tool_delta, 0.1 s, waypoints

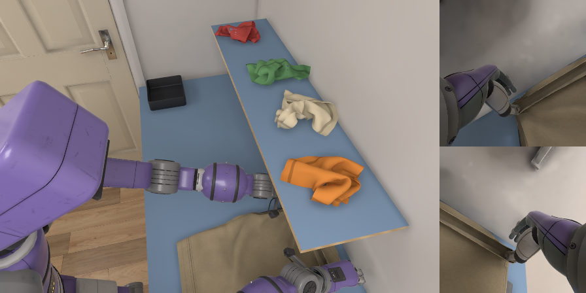R 323 874 244, 34 94 8, 92 -34 21, 30, tips 13 24 124, 21 69 125, 4 69 125, -12 70 121. L 266 873 482, 34 94 8, -91 34 -22, 31, tips 12 -24 124, 21 -69 126, 4 -69 125, -12 -69 122. Base. Camera 1700, -2 76 65, 100 3 0

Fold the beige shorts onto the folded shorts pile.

R506503495500500500499t499500500i500500500m500500500r500499500 L505495495500500500500t499499500i500500499m500500500r500500500 B500500500
